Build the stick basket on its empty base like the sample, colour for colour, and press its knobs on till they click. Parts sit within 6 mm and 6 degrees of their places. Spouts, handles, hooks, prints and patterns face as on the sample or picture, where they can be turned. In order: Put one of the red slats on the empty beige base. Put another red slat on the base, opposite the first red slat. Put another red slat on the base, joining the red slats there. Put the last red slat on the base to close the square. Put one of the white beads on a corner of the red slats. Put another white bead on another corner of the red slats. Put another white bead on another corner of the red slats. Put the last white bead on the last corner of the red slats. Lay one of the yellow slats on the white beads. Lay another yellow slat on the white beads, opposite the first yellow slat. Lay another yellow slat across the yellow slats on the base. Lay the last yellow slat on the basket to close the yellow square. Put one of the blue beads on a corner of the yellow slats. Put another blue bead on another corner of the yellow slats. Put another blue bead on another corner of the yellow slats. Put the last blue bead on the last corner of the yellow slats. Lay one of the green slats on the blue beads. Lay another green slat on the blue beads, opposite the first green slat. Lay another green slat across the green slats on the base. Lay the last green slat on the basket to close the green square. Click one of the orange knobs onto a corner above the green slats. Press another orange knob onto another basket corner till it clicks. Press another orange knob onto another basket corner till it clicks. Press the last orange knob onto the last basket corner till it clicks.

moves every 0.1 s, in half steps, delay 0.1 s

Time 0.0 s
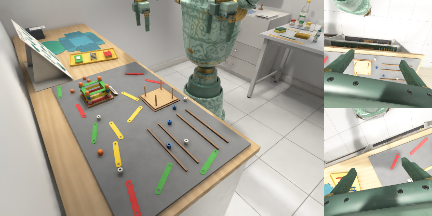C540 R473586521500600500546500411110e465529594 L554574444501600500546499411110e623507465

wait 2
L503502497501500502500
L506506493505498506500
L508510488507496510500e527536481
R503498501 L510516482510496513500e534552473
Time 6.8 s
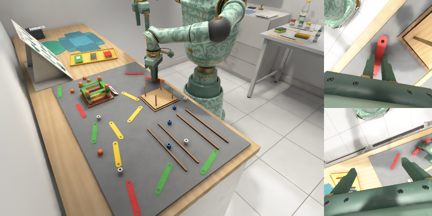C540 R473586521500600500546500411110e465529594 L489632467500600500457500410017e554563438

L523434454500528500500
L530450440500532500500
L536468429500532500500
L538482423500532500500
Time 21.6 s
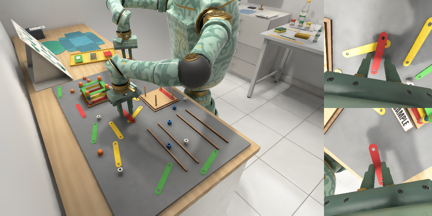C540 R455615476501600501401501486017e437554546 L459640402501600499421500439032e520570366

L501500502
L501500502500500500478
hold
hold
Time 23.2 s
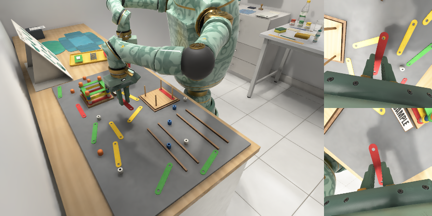C540 R455615476501600501401501486017e437554546 L459619402500600499421500439017e521560365

L501460502
L500486500500500500500
hold
hold
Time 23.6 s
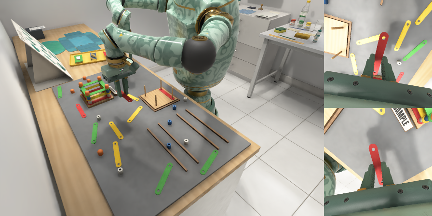C540 R455615476501600501401501486017e437554546 L459614402500600499421500439017e521557365

B500500501
B500502508
B500504522
B499507537
B499510551
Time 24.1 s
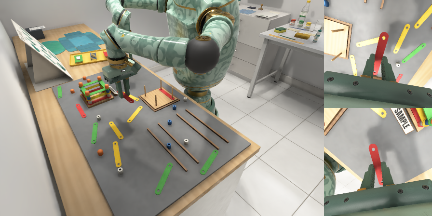C540 R456615471501600500402501482017e436554537 L464614397501600499424500435017e530557362

B498512562
B498513570
B498514573
B498514572
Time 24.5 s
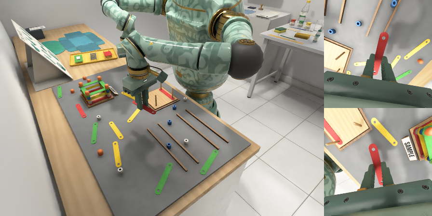C540 R466615449501600501407501464017e433554509 L487614378501600499437500422017e560557355

B498513568
B499511561
B499509550
B499507537
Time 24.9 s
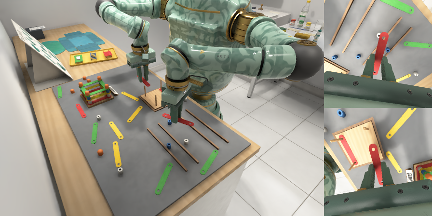C540 R480615428500600501416501447017e436554483 L515614363500600499453500412017e588557355

B499504521
hold
hold
L499498503
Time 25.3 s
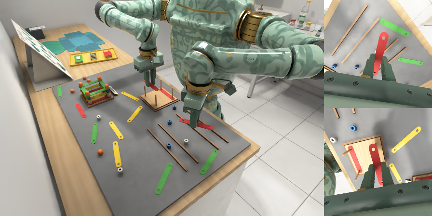C540 R485615424500600501418501442017e437554478 L523614360501600499458500409017e594557355

hold
hold
R500522500498500501500
R498542501
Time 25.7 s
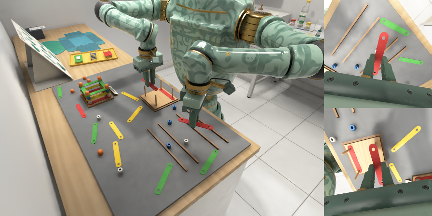C540 R485615423500600501418500442017e437555478 L522614360501600499458500409017e594557355

R498544501
R500534500
R501542502498500501500
R501556502
